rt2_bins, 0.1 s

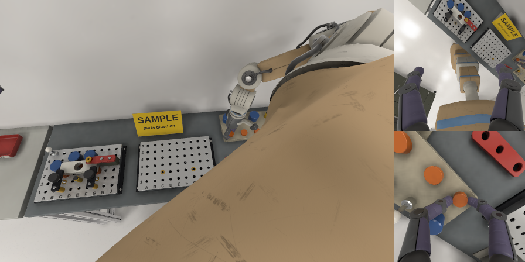R 201 -439 34, 0 0 -100, -4 100 0, 23, tips 0 -19 146, 0 21 146. L 402 77 527, 0 0 -100, 0 -100 0, 126, tips 0 75 146, 0 -74 147. Base. Head -49 60. Camera 58 -53 723, 33 -37 -87, -75 -66 0

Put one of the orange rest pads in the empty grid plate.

0 128 128 131 128 128 128 239 128 128 128 128 128 128 128 128 128 128 128 128 0 128 128 128 128 128 128 128 128 128 128 128
